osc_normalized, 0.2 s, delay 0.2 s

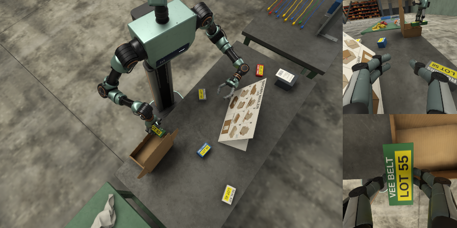R 322 -295 917, 16 4 -99, 26 -97 0, 49, tips 0 -33 145, 12 33 146, -12 33 147. L 391 215 927, 21 -94 -27, -97 -17 -15, 40, tips 0 29 146, 12 -27 147, -12 -28 147. Base. Camera 765 -391 2093, -36 19 -91, 57 82 -6

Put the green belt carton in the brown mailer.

[0.106, -0.131, 0.001, 0.000, 0.000, 0.000, 0.46, 0.000, 0.000, 0.000, 0.000, 0.000, 0.000, 0.000, 0.000, 0.000, -0.001, 0.003, 0.000, 0.000, 0.000, 0.000, 0.38, 0.000, 0.000, 0.000, 0.000, 0.000, 0.000, 0.000, 0.000, 0.000, 0.000, 0.000, 0.000]
